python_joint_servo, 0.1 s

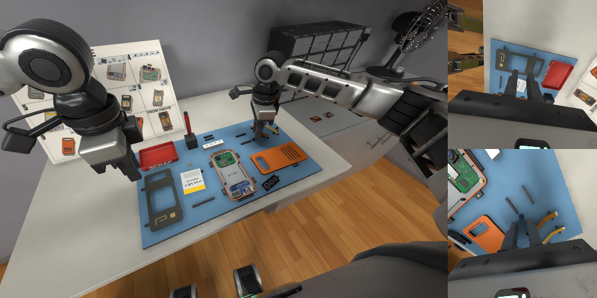R joints 75 46 -75 92 80 -94 -33, 484 -234 47, 0 0 -100, 98 -21 0, 21. L joints 108 38 -98 121 104 -86 0, 348 107 140, 0 0 -100, 99 15 0, 19. Torso joints 388. Base. Head -15 47. Camera 117 -20 410, 65 -17 -74, -26 -97 0
right.servo_j([1.304, 0.797, -1.311, 1.603, 1.390, -1.641, -0.580])
right.gripper.move(0.021)
left.servo_j([1.879, 0.659, -1.703, 2.108, 1.809, -1.499, 0.007])
left.gripper.move(0.019)
torso.move(0.388)
base.move(0.000, 0.000, 0.000)
head.move(-0.260, 0.828)

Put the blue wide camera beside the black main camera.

right.servo_j([1.295, 0.796, -1.314, 1.600, 1.382, -1.631, -0.584])
head.move(-0.262, 0.828)
